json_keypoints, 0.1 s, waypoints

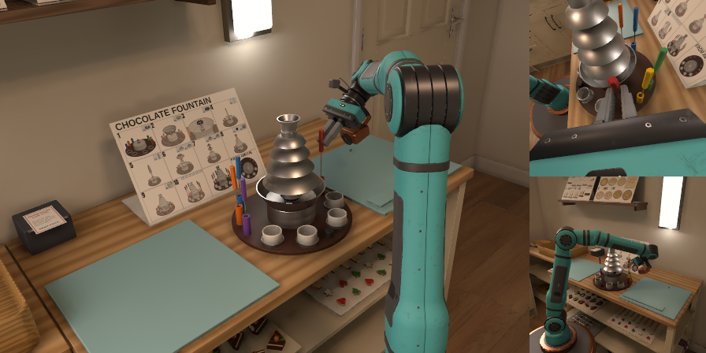R 497 -377 182, 21 76 -61, 97 -26 1, 12. Camera -136 676 729, 56 -69 -47, -79 -61 -5
{"arm": {"points": [471.5, -468.2, 255.4, 481.3, -372.5, 181.9, 512.6, -381.0, 182.2]}}

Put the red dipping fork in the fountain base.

{"arm": {"points": [469.8, -466.5, 230.0, 481.1, -372.0, 155.7, 506.6, -378.8, 155.6]}}
